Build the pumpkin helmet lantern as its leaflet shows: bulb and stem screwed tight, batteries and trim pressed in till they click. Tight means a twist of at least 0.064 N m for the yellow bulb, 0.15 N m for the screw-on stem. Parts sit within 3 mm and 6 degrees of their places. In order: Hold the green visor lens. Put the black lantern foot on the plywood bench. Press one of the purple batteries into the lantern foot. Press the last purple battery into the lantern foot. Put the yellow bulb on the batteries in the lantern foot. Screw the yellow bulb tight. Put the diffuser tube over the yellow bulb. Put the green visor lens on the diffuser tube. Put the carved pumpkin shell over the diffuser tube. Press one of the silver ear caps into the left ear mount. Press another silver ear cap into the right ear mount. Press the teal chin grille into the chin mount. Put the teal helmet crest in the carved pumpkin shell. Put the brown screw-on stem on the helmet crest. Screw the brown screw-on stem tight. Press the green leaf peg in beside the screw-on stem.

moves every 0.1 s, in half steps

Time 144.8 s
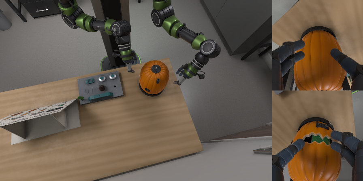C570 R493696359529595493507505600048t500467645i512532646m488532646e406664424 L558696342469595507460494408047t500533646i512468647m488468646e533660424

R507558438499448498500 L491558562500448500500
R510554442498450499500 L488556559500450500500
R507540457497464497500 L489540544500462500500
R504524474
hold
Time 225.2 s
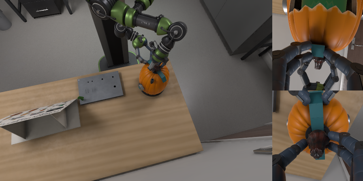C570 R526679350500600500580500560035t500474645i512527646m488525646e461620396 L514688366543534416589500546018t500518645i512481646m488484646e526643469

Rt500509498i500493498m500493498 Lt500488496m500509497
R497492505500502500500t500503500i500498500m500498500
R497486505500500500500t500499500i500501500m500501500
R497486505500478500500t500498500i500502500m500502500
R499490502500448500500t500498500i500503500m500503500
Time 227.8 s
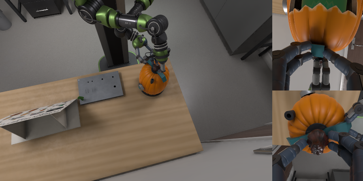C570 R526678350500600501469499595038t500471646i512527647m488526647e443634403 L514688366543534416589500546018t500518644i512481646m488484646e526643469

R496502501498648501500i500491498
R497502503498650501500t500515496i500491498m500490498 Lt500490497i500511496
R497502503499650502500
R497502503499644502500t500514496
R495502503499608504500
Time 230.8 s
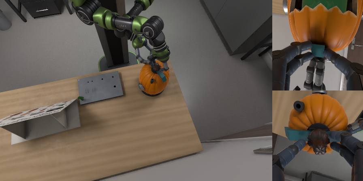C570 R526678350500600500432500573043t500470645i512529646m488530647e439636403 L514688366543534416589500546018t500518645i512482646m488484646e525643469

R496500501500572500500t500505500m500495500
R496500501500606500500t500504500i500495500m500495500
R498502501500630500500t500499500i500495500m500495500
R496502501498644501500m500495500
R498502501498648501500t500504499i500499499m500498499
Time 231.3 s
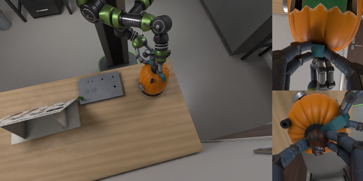C570 R526678350500600502496498600037t500470645i512524647m488525647e446633403 L514688366543534416589500546018t500518645i512482646m488484646e525643469

R498500499496650501500t500511498i500497499m500496499
R498502499498652501500t500516496i500494498m500492498
R496500501499644502500i500492498m500491498
R496500501499608502500
Ri500491498m500490497
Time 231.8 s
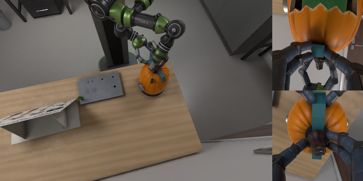C570 R526678350500600501575499566035t500473645i512524646m488525647e459622397 L514688366543534416589500546018t500518645i512482646m488484646e525643469

R496500501499528502500
hold
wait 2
R497496503500502500500t500510497i500493498m500493498
R497492503500500500500t500503499i500498499m500497499
R499492502500478500500t500499500i500501500m500501500
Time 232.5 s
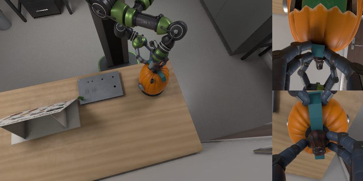C570 R526678350500600500580500560035t500473645i512525646m488526646e461620396 L514688366543534416589500546018t500518645i512482646m488484646e526643469

R499492502500446500500t500498500i500502500m500502500
R499494502500410500500t500497500i500503500m500503500
R499496502500384500500t500497500i500503500m500503500
R498498501500368500500
R498500501498360499500
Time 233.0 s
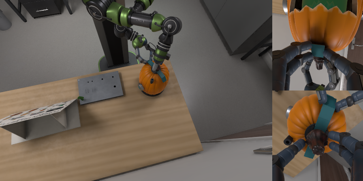C570 R526678350499600502539499592043t500468645i512528646m488529646e454627400 L514688366543534416589500546018t500518645i512482646m488484646e526643469

R498500499498356499500i500501500
R498500499498354499500i500502500m500501500
R498498499498354499500
R498498501497362497500m500501500
R498496499497398497500m500501500
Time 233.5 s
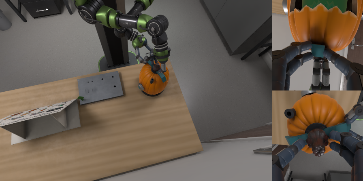C570 R526678350498600501448498585045t500468645i512530646m488530646e442635403 L514688366543534416589500546018t500518645i512482646m488484646e525643469

hold
hold
R498498501499490498500
hold
hold
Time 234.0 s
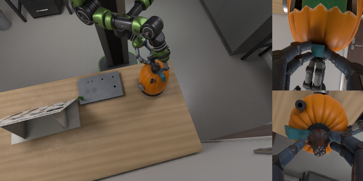C570 R526678350499600499427500569045t500468645i512530646m488530646e439636403 L514688366543534416589500546018t500518645i512482646m488484646e525643469

hold
R498500501500516500500t500504500i500497500m500496500
R498500501500536500500i500496500m500495500
R499500502500574500500t500505500
R497500503500608500500t500504500i500496500m500495500
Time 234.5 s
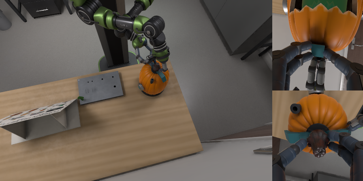C570 R526678350499600500443499582038t500472645i512527646m488527647e440636403 L514688366543534416589500546018t500519645i512482646m488484646e525643469

R499500502500634500500t500504500i500496500m500495500
R496502501498646501500t500499500i500501500m500495500
R498502501498652501500t500503499i500499500m500499499
R496502501498654501500t500509497i500496499m500496498
R496502501498654501500t500514496i500491498m500492498
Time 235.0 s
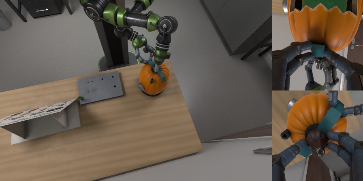C570 R526678350501600501534499594036t500472645i512526646m488525646e451629401 L514688366543534416589500546018t500518645i512482646m488484646e525643469

R496500501499646502500t500514496m500491498
R496500501499610502500
hold
hold
R497500503501510502500
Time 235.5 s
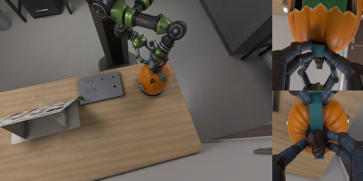C570 R526678350500600500580500561034t500473645i512525646m488524646e461621397 L514688366543534416589500546018t500518645i512482646m488484646e526643469

hold
R497500503
Rt500509498i500494499m500493499
R497496503500502500500t500503500i500498500m500498500
R497492503500500500500t500499500i500501500m500501500 Lt500491498i500512496
R497492503500478500500t500498500i500502500m500502500
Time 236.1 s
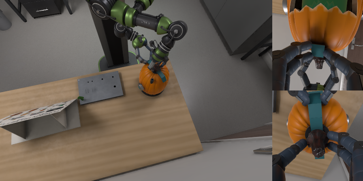C570 R526678350500600500580500560037t500472645i512526646m488526647e461620396 L514688366543534416589500546018t500519645i512482646m488485646e526643469

R497494503500446500500t500497500i500503500m500503500
R498496501500410500500i500503500
R498498501500382500500t500498500m500502500
R498498501500366500500i500502500m500503500
R498498501498358501500 Lt500489496m500508497
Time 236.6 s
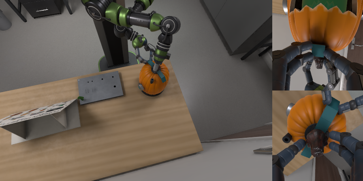C570 R526678350499600502529499596043t500469645i512529646m488529647e454627401 L514688366543534416589500546018t500519646i512483646m488485646e526643469

R498498501498354499500i500501500
R498498499498354499500
R498500499498354499500
R498498499497360497500
R498498499497396497500
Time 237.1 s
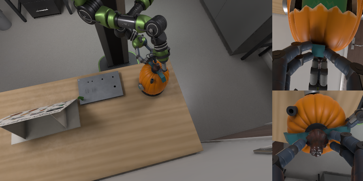C570 R526678350498600501440499580044t500469645i512530646m488530647e441635403 L514688366543534416589500546018t500519645i512482646m488485646e525643469

Ri500501500m500501500
hold
R500498500499490498500t500499500
hold
hold
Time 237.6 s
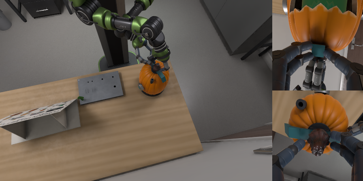C570 R526678350500600499426500567046t500468645i512531646m488531647e439636403 L514688366543534416589500546018t500519645i512482646m488485646e525643469

hold
R496498501500516500500t500503500i500496500m500496500
R496500501500536500500t500504500m500495500
R497500503500574500500i500495500
R497500503500608500500t500504500i500501500m500495500
R499500502500634500500t500499500m500495500
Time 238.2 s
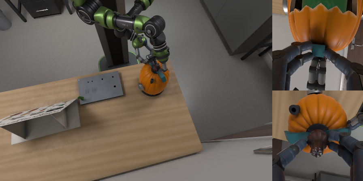C570 R526678350499600500448499586039t500471645i512528646m488526647e441636404 L514688366543534416589500546018t500519645i512482646m488486646e525643469

R498502501500648500500m500495500
R498502501498654501500t500502500i500498500m500499500
R496502499496656501500t500509499i500494499m500497499
R498498499496656501500t500514497i500490498m500493498
R496498501497648503500t500514496i500490498m500491497
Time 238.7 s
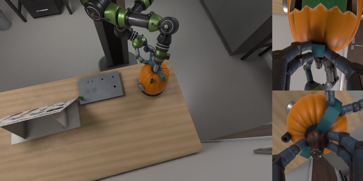C570 R526679350500600501542499591036t500472645i512526646m488525647e454627400 L514688366543534416589500546018t500519645i512482646m488486646e525643469

R496498501499612502500t500514496m500489497
Ri500492498
hold
hold
hold
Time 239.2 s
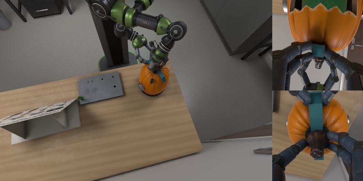C570 R526679350500600501580500560035t500472645i512525646m488524646e461621396 L514688366543534416589500546018t500519645i512482646m488485646e526643469

hold
R497494503500502500500t500510498i500494499m500492498
R497490503500500500500t500503499i500498499m500497499
R499490502500478500500t500499500i500501500m500501500
R499490502500448500500t500498500i500502500m500502500 Lm500507498
R499492502500414500500t500497500i500503500m500503500
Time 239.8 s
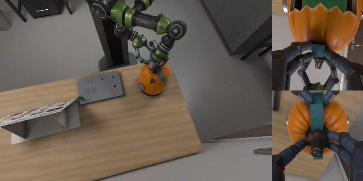C570 R526678350500600501575500566039t500470645i512527646m488526647e460622397 L514688366543534416589500546018t500519645i512482646m488485646e526643469

R499496502500390500500
R498500501498376499500
R498500499498370499500t500499500
R498500499498368499500t500501500i500501500m500503500
R498498499498368499500t500500501i500502500
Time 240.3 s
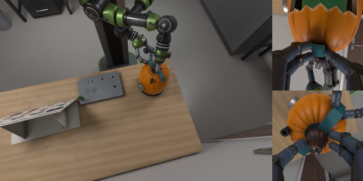C570 R526678350499600501508499600043t500468645i512529646m488529647e449631402 L514688366543534416589500546018t500519645i512482646m488485646e526643469

R498498501498368499500t500500501
R498498501498374499500t500499500
R498498501498406499500
hold
hold
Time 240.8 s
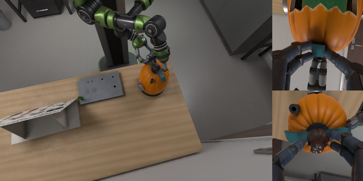C570 R526678350499600500440499580046t500468645i512531646m488531647e440636404 L514688366543534416589500546018t500519645i512482646m488485646e525643469

R498500501499490498500
hold
hold
hold
R496498501500516500500t500504500i500497500m500496500
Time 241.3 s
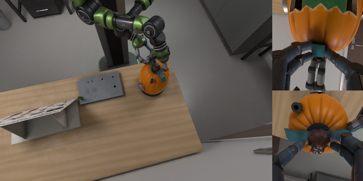C570 R526678350499600500436500577046t500468645i512531646m488531647e440636404 L514688366543534416589500546018t500519645i512482646m488485646e525643469

R496498501500536500500t500505500i500496500m500495500
R497498503500570500500m500495500
R497500503500602500500t500505500i500496500m500495500
R496502501500624500500t500505500i500496500m500495500
R498502501498636501500t500500501m500495500
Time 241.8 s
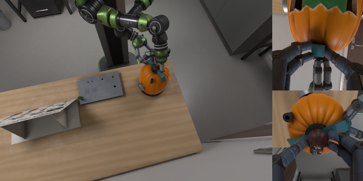C570 R526678350499600501476499597037t500472646i512526646m488526647e444634403 L514688366543534416589500546018t500519645i512482646m488485646e525643469

R496502501498640501500t500500499i500500501m500500499
R496502501498642501500t500506499i500498500m500496499
R496502501499642502500t500512497i500494499m500493498
R496502501499634502500t500516495i500491497m500490497
R494502502499600502500t500515496
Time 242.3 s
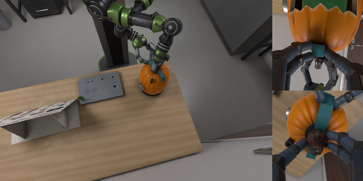C570 R526678350500600501562499579035t500473645i512525646m488525646e457624399 L514688366543534416589500546018t500519645i512482646m488485646e525643469

R495502503501560502500t500514496
R497500503501528502500i500491498m500490498
hold
hold
hold
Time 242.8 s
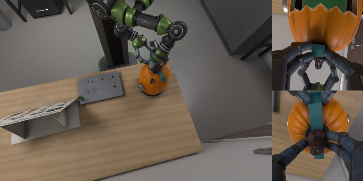C570 R526678350500600500580500560034t500473645i512525646m488525646e461620396 L514688366543534416589500546018t500519645i512482646m488485646e526643469

hold
R497496503t500510497i500493498m500492498
R497494503500498500500t500503499i500498499m500497499
R497494503500476500500t500499500i500501500m500501500
R497494503500448500500t500498500i500502500m500502500
R499496502500414500500t500497500i500503500m500503500
R499496502499392498500t500497500i500504500m500503500
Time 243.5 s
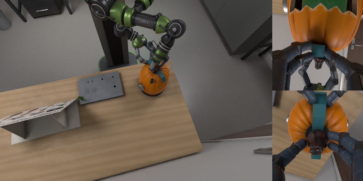C570 R526678350499600501567500574039t500471645i512527646m488527647e459623398 L514688366543534416589500546018t500519645i512482646m488485646e526643469

R498498501499378498500m500503500
R498498501499372498500
R498498499498368499500t500499500
R498498501498368499500
R498498501498368499500t500500501m500501500
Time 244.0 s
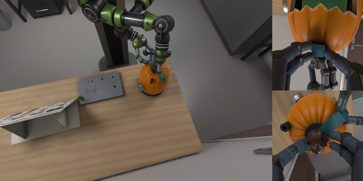C570 R526678350499600501491499600045t500468645i512530646m488529647e447632403 L514688366543534416589500546018t500519645i512482646m488485646e526643469

R498498501498376499500t500500501
R498498499498408499500i500501500m500501500
R498498499498444499500m500501500
Rt500500499 Li500512495m500506498
hold
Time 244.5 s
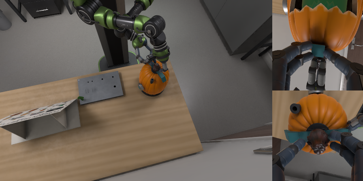C570 R526678350499600500439500579045t500468646i512531646m488531647e440636404 L514688366543534416589500546018t500519645i512482646m488485646e525643469

R498500501499498498500
hold
hold
hold
R499498502500516500500t500503500i500496500m500496500
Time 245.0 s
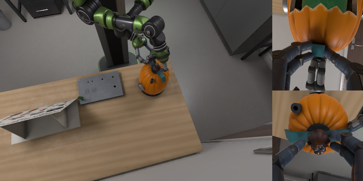C570 R526678350500600500438500578046t500468645i512531646m488531647e440636404 L514688366543534416589500546018t500519645i512482646m488485646e525643469

R497498503500536500500t500504500m500495500
R497498503500570500500i500496500m500495500
R496500501500600500500t500504500i500496500m500495500
R496502501500622500500t500504500i500496500m500495500
R498502501498634501500t500499500i500496500m500499500
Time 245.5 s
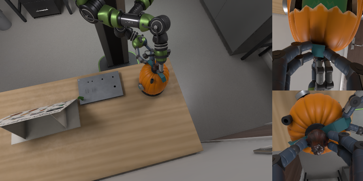C570 R526678350500600501485499599037t500472645i512526646m488526647e444634403 L514688366543534416589500546018t500519645i512482646m488485646e525643469

R498502501498638501500t500503499i500499499m500498499
R498502501499640502500t500508498i500495499m500494498
R496502501499640502500t500514496i500493498m500490497
R496502501499634502500i500492498
R494500502499600502500
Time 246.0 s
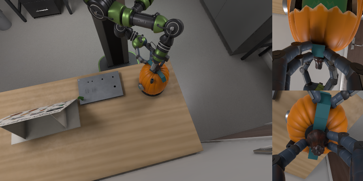C570 R526679350500600500568499573035t500473644i512525646m488525646e458624399 L514688366543534416589500546018t500519645i512482646m488485646e525643469

hold
hold
hold
hold
R497500503
Rt500509498i500494499m500493499
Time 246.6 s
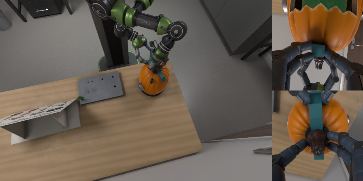C570 R526679350499600500580500560035t500473644i512525646m488525646e461620396 L514688366543534416589500546018t500519645i512482646m488485646e526643469

R497496503500502500500t500503500i500498500m500498500
R497492503500498500500t500499500i500501500m500501500
R497492503502476499500t500498500i500502500m500502500
R499494502502446499500t500497500i500503500m500503500
R499496502501414498500
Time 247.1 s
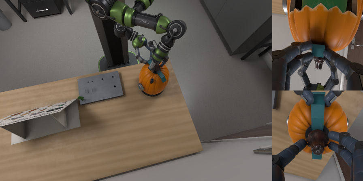C570 R526678350499600501571500570040t500470645i512528646m488528647e460622397 L514688366543534416589500546018t500519645i512482646m488485646e526643469

R498498501499390498500i500502500m500503500
R498500501498376499500i500502500
R498500501498370499500m500502500
R498498501498368499500t500499500
R498498499498366499500i500501500
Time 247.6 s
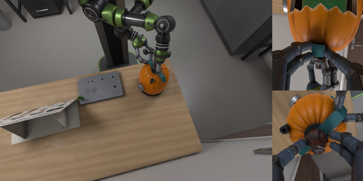C570 R526678350499600501499499600044t500469645i512530646m488530647e449631402 L514688366543534416589500546018t500519645i512482646m488485646e526643469

R498498499498366499500
R498498501498372499500
R499498498498406499500
R500498500497444497500
Rt500500501
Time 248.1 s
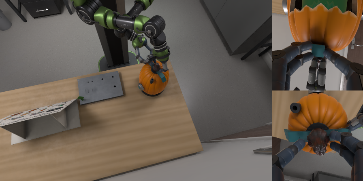C570 R526678350499600500438500578045t500468645i512530646m488530647e440636403 L514688366543534416589500546018t500519645i512482646m488485646e525643469

Rm500501500
R498498501
hold
R496498501500500500500
R496498501500502500500t500505500i500497501m500496500
R496498501500516500500t500506500i500496501m500495500
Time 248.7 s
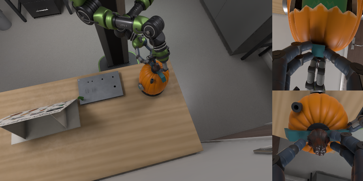C570 R526678350500600500436500577042t500470646i512530647m488530647e439636404 L514688366543534416589500546018t500519645i512482646m488485646e526643469

R496500501500534500500i500495500m500495500
R497500503500568500500t500506500i500494500m500495500
R496502501501600502500t500501500i500499500m500495500
R496502501500624500500m500495500
R496502501500636500500t500503499i500498499m500499500
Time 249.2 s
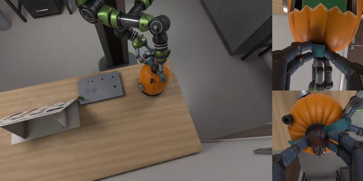C570 R526678350500600501483499599036t500472646i512526647m488524647e444634403 L514688366543534416589500546018t500519645i512482646m488485646e526643469

R496502501498642501500t500509498i500494499m500497499
R496502501499644502500t500514496i500491498m500494498
R497502503499644502500t500517495i500489497m500491497
R495502503499636502500
R495502503499600502500t500515495
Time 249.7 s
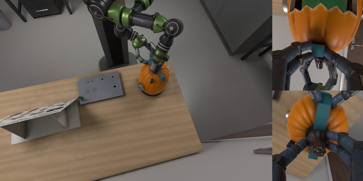C570 R526678350501600500568499573034t500473646i512525646m488524646e457624399 L514688366543534416589500546018t500519645i512482646m488485646e526643469

R495502503499560502500
Rm500491498
hold
hold
hold
R497498503502502499500t500511497i500492498m500493498
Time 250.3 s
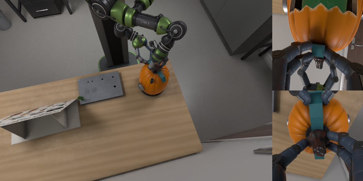C570 R525678350500600499580500560034t500474645i512526646m488524646e461621397 L514688366543534416589500546018t500519645i512482646m488485646e526643469

R497494503502498499500t500504499i500497499m500497499
R499494502502476499500t500499500i500501500m500501500
R499494504502446501500t500498500i500502500m500502500
R499496504500412500500t500497500i500503500m500503500
R499498502500390500500t500496500i500504500m500504500
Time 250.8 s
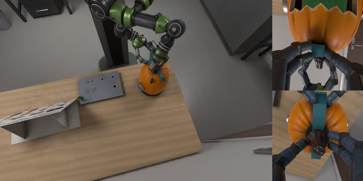C570 R525678350500600501567499574039t500471645i512528647m488526646e458623398 L514688366543534416589500546018t500519645i512482646m488485646e526643469

R498500501500376500500
R498500501498370501500t500498500
R498498501498366499500m500502500
R498498501498366499500
R498498499498366499500
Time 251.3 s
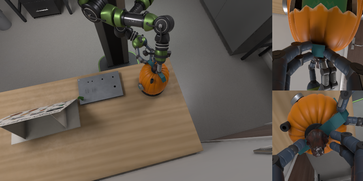C570 R526678350499600501490499599045t500468645i512531647m488530646e446633403 L514688366543534416589500546018t500519645i512482646m488485646e526643469

R498498499498372499500 Lm500505499
R498498499497406497500
R498498501499444496500
R498498501
hold
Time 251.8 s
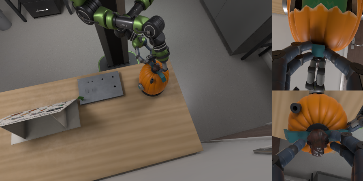C570 R526678350499600500437500578045t500468645i512531647m488530646e439636404 L514688366543534416589500546018t500519645i512482646m488485646e525643469

hold
hold
R498498501500514500500t500504500i500496500m500496500
R498500501500534500500t500505500i500495500m500495500
R496500501500570500500i500495500
